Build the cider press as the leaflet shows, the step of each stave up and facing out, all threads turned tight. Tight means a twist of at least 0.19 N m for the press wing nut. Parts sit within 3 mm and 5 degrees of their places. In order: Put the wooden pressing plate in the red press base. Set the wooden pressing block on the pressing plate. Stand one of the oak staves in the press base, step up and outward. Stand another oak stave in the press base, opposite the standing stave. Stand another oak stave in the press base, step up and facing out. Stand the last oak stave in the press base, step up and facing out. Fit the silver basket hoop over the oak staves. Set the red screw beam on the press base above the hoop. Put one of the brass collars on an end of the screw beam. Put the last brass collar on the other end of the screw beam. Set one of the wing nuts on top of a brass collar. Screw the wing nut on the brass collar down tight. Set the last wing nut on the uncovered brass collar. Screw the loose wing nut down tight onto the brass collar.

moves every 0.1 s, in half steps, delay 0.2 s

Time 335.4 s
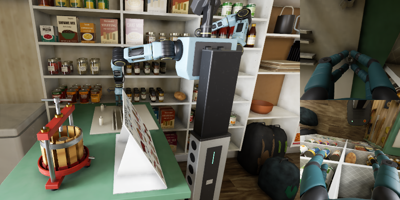C518 R591536614500600500406500467112t519434631i519566631m481566631r481434631e657456583 L440618584500600500470500595001t518508631i519490632m481491631r481509631e455522520

L502476499t500477486i500534477m500531478r500469478
L501448497500494500500t500472480i500540467m500538469r500462469
L501414494500484500500t500473481i500539468m500537470r500464470
L500392478500474500500t500474482r500464471
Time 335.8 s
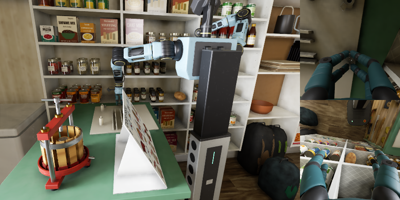C518 R591536614500600500406500467112t519434631i519566631m481566631r481434631e657457583 L440616584500600500470500595000t518506630i519492631m481493630r481507630e455522519

L497384456500466500500
L492396428500460500500
L484414402499458498500
L481434383497456499500
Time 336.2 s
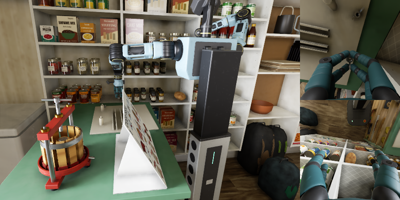C518 R591536614500600500406500467112t519434631i519566631m481566631r481434631e657457583 L440599580500600501456499590000t518505630i519492631m481493630r481506630e453516511

L479446374499456498500
L480452368499456498500
L480454368499456498500
L482456367497458499500e549492391
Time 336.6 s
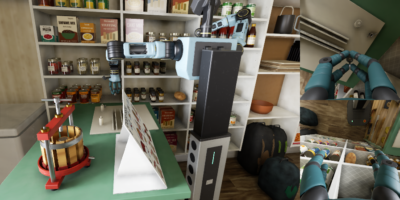C518 R591536614500600500406500467112t519434631i519566631m481566631r481434631e657457583 L436588561499600501435499576000t518505630i519492631m481493630r481506630e455512492

L480456368497458499500e554496398
L480456368497456499500e558498405
L480456368499456498500e564496413
L479456367499456498500
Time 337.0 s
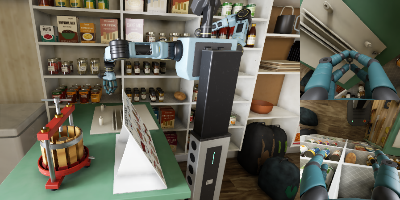C518 R591536614500600500406500467112t519434631i519566631m481566631r481434631e657457583 L432581539499600501419499558000t518505630i519492631m481493630r481506630e463510473

L479456367500456500500
L479456367500458500500
L480456368498458501500e567496445
L480454368497458499500e562496456
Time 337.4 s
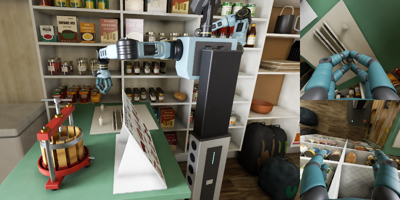C518 R591536614500600500406500467112t519434631i519566631m481566631r481434631e657456583 L428574517500600501407499536000t518505630i519492631m481493630r481506630e474509459

L480454368497456499500e555498463
Re502502499 L480454368499456498500
L479456369500456500500
L480456368500458500500
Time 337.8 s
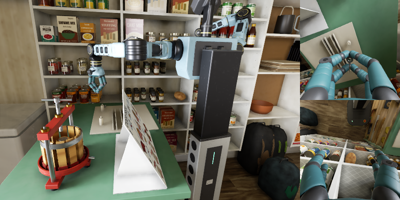C518 R591536614500600500406500467112t519434631i519566631m481566631r481434631e657456584 L425566495500600500401500512000t518505630i519492631m481493630r481506630e485509450

L480454368498458501500
L480454368498458501500
L480456371497456499500
L479454369497456499500
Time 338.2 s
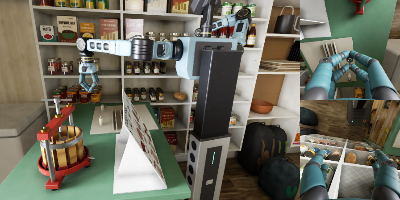C518 R591536614500600500406500467112t519434631i519566631m481566631r481434631e657456583 L421559474500600501401500487000t518505630i519492631m481493630r481506630e492508446

L478454372498456501500t500475483i500539467e493482505
L478456372498458501500e487486509
L480458375498460501500e476484514
L483462390498464501500e468484517
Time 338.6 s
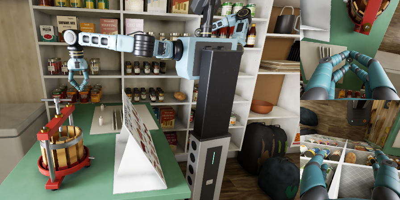C518 R591536614500600500406500467112t519434631i519566631m481566631r481434631e657456583 L417552452500600501407500463000t518506630i519493631m481493630r481506630e493504446

L487470414498472501500
L492480445498482501500
hold
L499494491
